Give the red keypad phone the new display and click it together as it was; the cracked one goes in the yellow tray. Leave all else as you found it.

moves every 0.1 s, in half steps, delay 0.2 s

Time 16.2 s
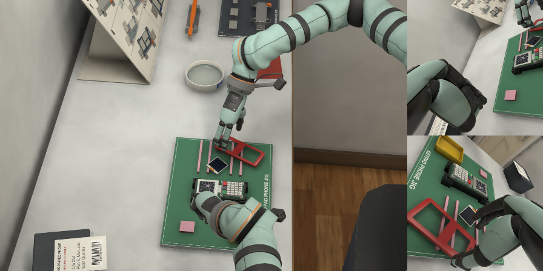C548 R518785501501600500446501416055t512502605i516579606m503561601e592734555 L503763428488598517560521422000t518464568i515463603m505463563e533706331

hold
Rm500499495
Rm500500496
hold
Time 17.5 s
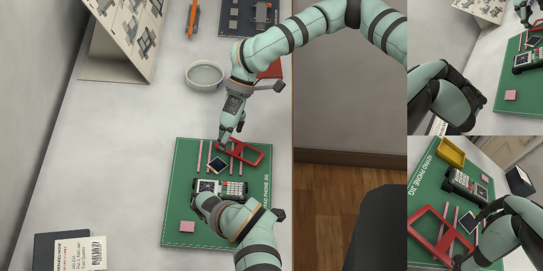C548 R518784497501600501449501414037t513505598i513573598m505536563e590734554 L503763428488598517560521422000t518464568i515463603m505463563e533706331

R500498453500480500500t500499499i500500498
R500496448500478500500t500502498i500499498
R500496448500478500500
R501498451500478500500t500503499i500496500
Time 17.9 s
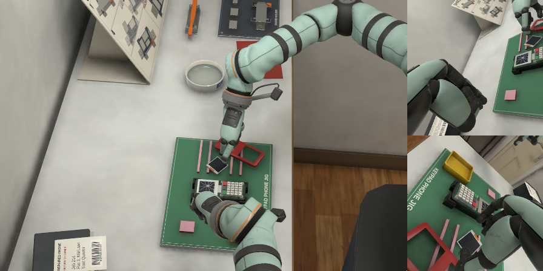C548 R518785487500600500463501407029t513510593i513568594m505536562e584737550 L503763428488598517560521422000t518464568i515463603m505463563e533706331

R501498451500478500500i500498499
R501496454500482500500t500504499i500496499m500500499
R503498459500484500500t500501500i500499500m500500501e470500475
R501500467499486502500t500502499i500496499m500500499
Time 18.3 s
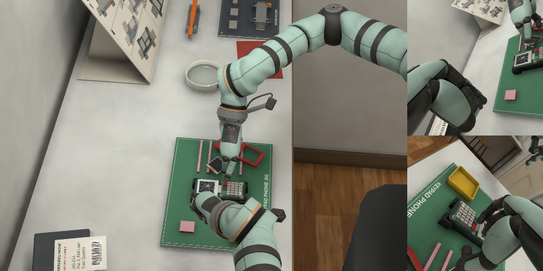C548 R517785476501600501479501402025t513513591i513565592m505536562e576739544 L503763428488598517560521422000t518464568i515463603m505463563e533706331

R500500473499490502500t500499500i500501500m500500501
R503502481500494500500i500501500
R504504488500496500500
R502502496
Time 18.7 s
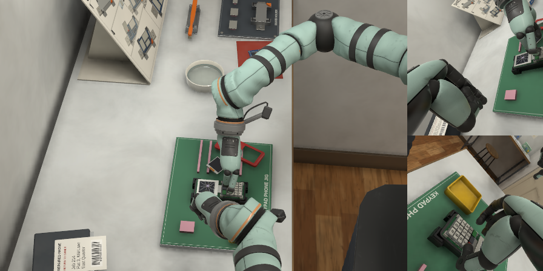C548 R517785468500600501490501401022t513515590i514562591m505536562e571739540 L503763428488598517560521422000t518464568i515463603m505463563e533706331

hold
hold
R503504499
R504510500
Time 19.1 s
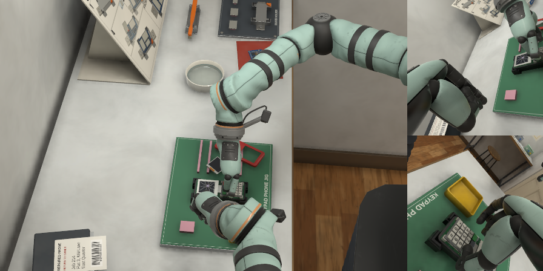C548 R517786466500600501492501400024t513514590i513564591m505536563e570740539 L503763428488598517560521422000t518464568i515463603m505463563e533706331

R504510500
R503510499
R502508501
R502504501
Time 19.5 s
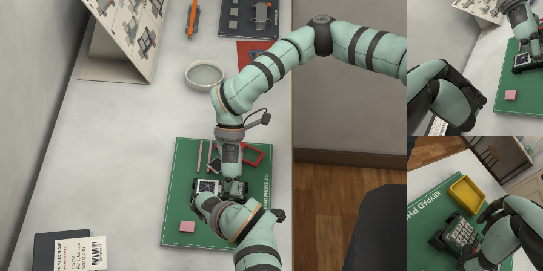C548 R518788466500600501492501400024t513514590i513564591m505536563e570741539 L503763428488598517560521422000t518464568i515463603m505463563e533706331

hold
R503498499
R503498499t500502500i500497500
Rt501504500i501495500
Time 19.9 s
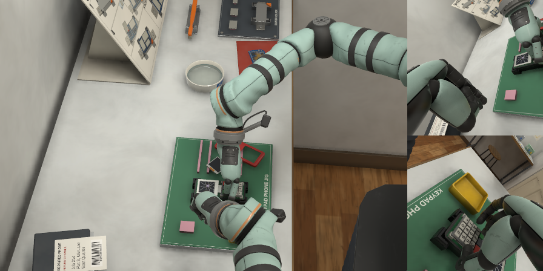C548 R518790466500600501492501400024t513514590i513564591m505536563e571742538 L503763428488598517560521422000t518464568i515463603m505463563e533706331

Rt501504500
Rt501503500i501495500
Rt500498500i500495500
Rt500500499i500498500m500500499
Rt500503499i500498499m500500497
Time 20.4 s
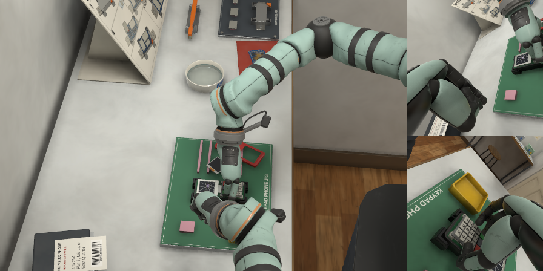C548 R518790466500600501492501400019t514517591i514559591m505536563e571742538 L503763428488598517560521422000t518464568i515463603m505463563e533706331

R502496501
R502492501t500505499i500496499m500500497
R503488499i501495499m500500497
R503484499
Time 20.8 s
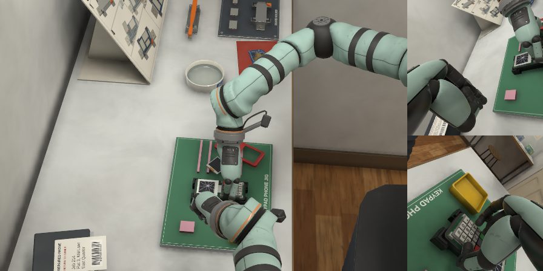C548 R518790466500600501492501400018t514517591i514560592m505536560e571742538 L503763428488598517560521422000t518464568i515463603m505463563e533706331

R503482499t500503499m500500497
R503482499
R502488501
R502494501m500501498
